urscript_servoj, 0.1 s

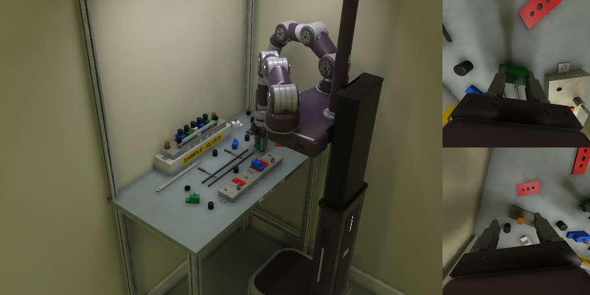R joints 14 55 36 68 0 21 -50, 467 -293 94, -1 0 -100, -58 82 1, 72. L joints -45 75 16 76 -1 13 115, 351 -104 29, 1 -1 -100, -94 35 -1, 41. Torso joints 931. Base. Camera -790 1575 1382, 53 -64 -56, -77 -64 0
servoj([0.2487, 0.9604, 0.6201, 1.1907, 0.0035, 0.3745, -0.8673]) # right
rq_move(59) # right
servoj([-0.7913, 1.3079, 0.2743, 1.3244, -0.0090, 0.2230, 2.0125]) # left
rq_move(144) # left
set_torso([0.931])
set_base([0.000, 0.000, 0.0000])

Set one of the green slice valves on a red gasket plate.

servoj([0.2485, 0.9597, 0.6206, 1.1915, 0.0033, 0.3737, -0.8669]) # right
rq_move(57) # right
servoj([-0.7890, 1.2323, 0.2881, 1.3895, 0.0000, 0.2209, 1.8095]) # left
rq_move(171) # left
